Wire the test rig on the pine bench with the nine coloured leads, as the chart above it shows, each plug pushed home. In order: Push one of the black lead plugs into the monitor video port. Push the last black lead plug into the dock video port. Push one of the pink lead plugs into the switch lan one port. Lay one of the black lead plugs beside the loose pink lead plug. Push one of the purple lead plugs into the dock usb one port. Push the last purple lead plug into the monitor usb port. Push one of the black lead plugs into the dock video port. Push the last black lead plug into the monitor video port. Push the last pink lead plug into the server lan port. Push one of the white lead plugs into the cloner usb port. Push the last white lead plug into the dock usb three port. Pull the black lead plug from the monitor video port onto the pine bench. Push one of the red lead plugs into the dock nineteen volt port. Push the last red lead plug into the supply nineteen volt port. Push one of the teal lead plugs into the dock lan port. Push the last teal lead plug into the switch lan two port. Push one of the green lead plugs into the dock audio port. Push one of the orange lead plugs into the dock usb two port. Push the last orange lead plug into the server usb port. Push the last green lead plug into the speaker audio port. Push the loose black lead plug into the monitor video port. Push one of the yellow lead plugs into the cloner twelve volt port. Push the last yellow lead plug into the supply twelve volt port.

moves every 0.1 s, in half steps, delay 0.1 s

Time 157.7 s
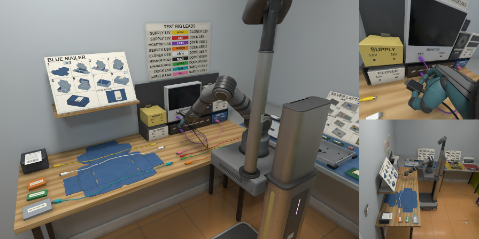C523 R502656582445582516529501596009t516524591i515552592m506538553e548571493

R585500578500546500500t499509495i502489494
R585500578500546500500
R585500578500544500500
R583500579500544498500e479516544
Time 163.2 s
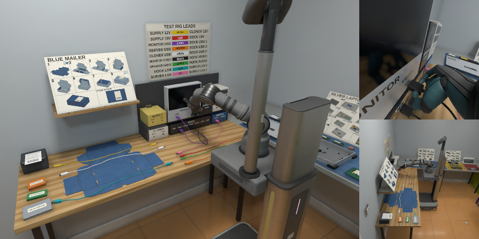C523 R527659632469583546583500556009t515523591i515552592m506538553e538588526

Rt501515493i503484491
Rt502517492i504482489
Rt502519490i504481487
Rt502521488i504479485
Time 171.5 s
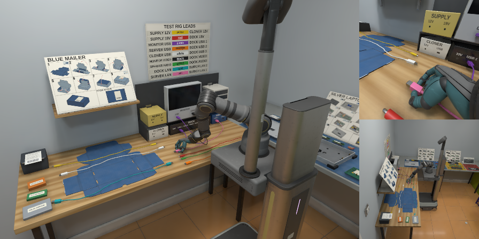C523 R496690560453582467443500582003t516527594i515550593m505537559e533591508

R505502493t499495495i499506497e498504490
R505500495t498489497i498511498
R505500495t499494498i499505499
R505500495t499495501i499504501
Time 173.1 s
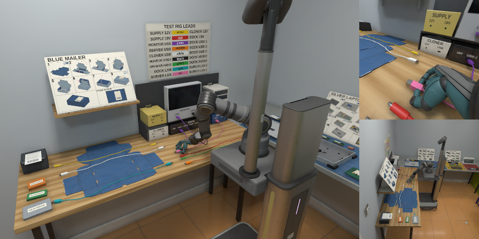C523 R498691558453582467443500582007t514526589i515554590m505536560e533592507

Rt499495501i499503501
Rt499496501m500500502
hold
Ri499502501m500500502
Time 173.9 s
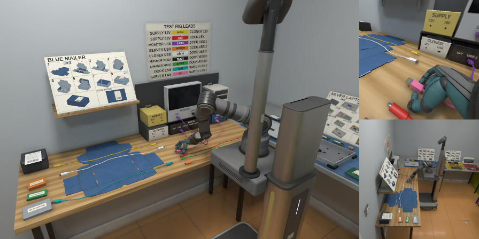C523 R497691558453582467443500582014t515520590i514557591m505536563e533592507

hold
Ri499502501m500500501
hold
Rt499504500i500496501m501500500
Rt500504500
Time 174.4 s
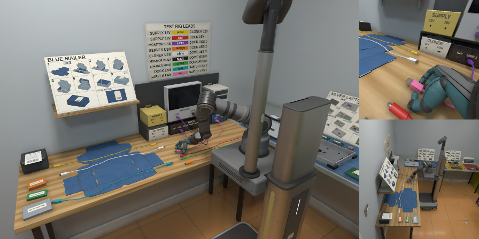C523 R498691558453582467443500582014t515521591i514558591m505537563e533592507

Ri501495500
Rt500503500i501495500
Ri501495500
Rt499502500i500495500
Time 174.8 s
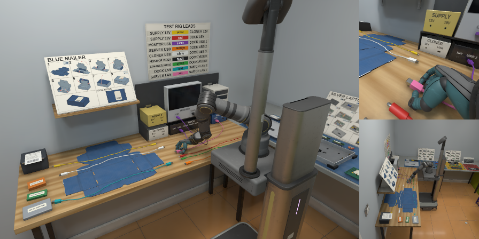C523 R498691558453582467443500582008t516524591i515552591m506537563e533592507

Rt499503500i500495500
Rt499503498i500496498m500500499
Rt500511495i502490494m500500497
Rt502518489i504484488
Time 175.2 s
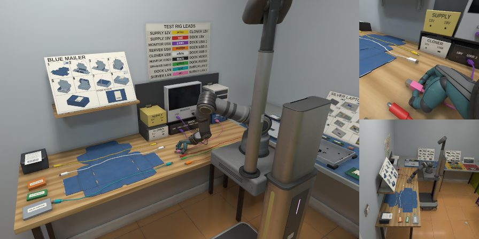C523 R497691558453582467443500582005t515525590i515549591m506537562e533592507

R504494499t502520489i504483488m500500497
R504478499500498500500t502521488i504481487m500500497
R518460497500492500500
R537450493498484500500t501516491i504484490m500500497e517464503
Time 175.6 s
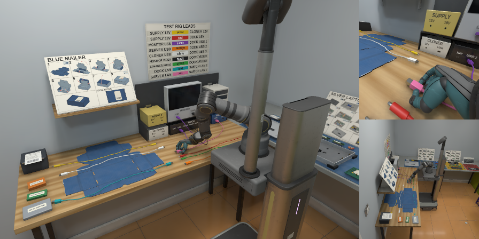C523 R498689558453582467442500582004t516527590i515549591m506537558e534589507

R567452490498478500500t500512494i502488493
R594456489498474500500t500510495i502489494m500500497
R614464500500480500500t500512494i502487493e512482532
R624472514500490500500t501514492i502485490m500500498e506494544
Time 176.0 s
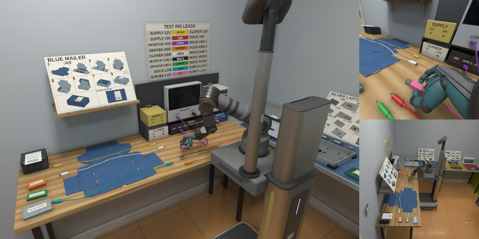C523 R510681556458582461432500573004t515527590i516549592m506537555e537583509

R626482534500506500500t502516491i503484489m500500498e502508555
R625492551498520500500t502519489i503482487m500501498e502516569
R623498563498530500500t502520488i504481486e506522580
R620498568498536500500e510524581
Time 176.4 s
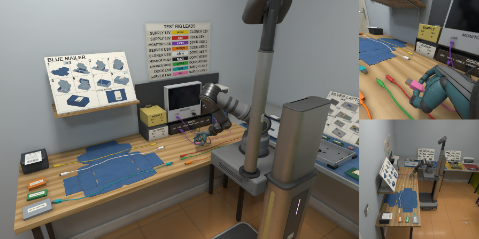C523 R532678562456582463436500576004t515527590i515549592m506538553e537586520

R616496571500538498500t501516491i503484489e516522580
R613492575500540498500t501512494i503488492m500500499e522520577
R607488576500542498500t501509496i502490494e529518572
R597486576500544500500e529510560
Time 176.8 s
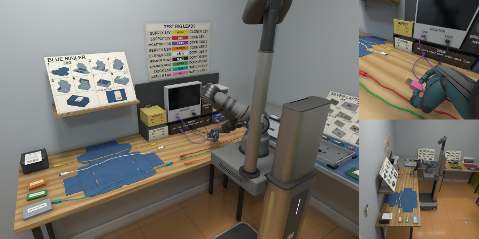C523 R552677575449582474455500589005t515526590i515549592m506538552e541589535

R589482576500544500500t500510495i502489494e529502548
R580478575500546500500t500509495i501490494m500500501e529494537
R577474578500546500500t500509496e525490528
R571472579500548500500e522488520
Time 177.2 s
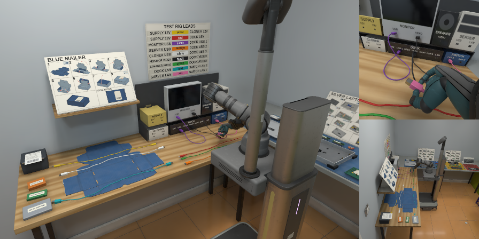C523 R567674588443582488481501598005t515526590i515549592m506538552e546589542

R569470581502546500500t501512495i503488493e519488517
R567470581502546500500t501514493i503487491e519486515
R570470583502546498500t502516492i504485490e519488513
R568468583500548498500t502518490i504483488e518490511
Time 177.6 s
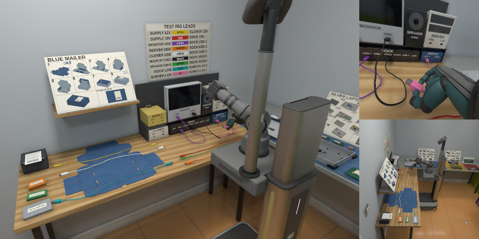C523 R579669603442582505509500600005t515526590i515549592m506538553e550587546

R568468583500548500500t502520489i504482487e514492510
R565468582500548500500t502521488i505481486e514494512
R567470581502548500500e512498512
R565468582502548498500e517498513
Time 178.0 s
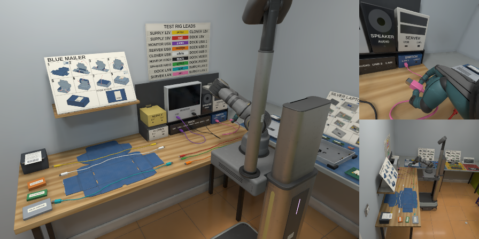C523 R592663618446582521537501593004t516527590i515549592m506538553e553586548

R559472583500548498500e512502512
R550474585500546498500e510504512
R528480590500546500500e506508511
R503488599500546500500e510504510
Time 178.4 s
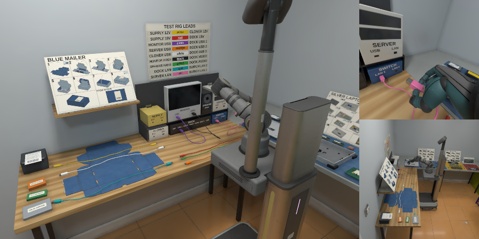C523 R602658633454582535562501579004t516527591i515549592m506538553e556586551

R482496595502540500500e520492511
R472500580502532498500e528482509
R468504561502524498500e537476512
R468512550498520498500e566460517
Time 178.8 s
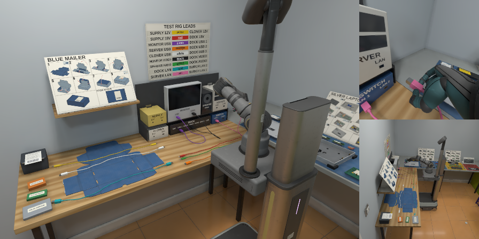C523 R601658649464582544578501562004t516527590i515549592m506538553e560584553

R471518544500516500500e610448525
R477506541502512500500t501516491i504484489e644446523
R480488534504508499500e627464516
R481480530502508500500t501518490i504482487
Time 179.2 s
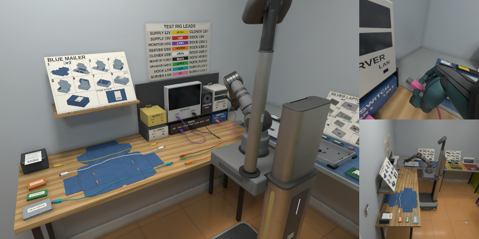C523 R596660657469582548584500554004t516527590i515549592m506538553e581576557

R479492528500506500500t501517491i504483488
R477502531t500512494i503486491m500500499
R479506530500502500500t500509495i502489493
R483504527500502502500t500508496i502490494
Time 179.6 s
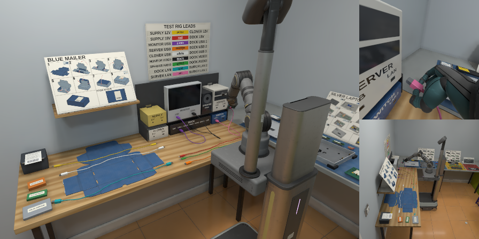C523 R593659662471582549586500551004t516527590i515549592m506538552e586578559

R487504521
Rm500500501
hold
hold
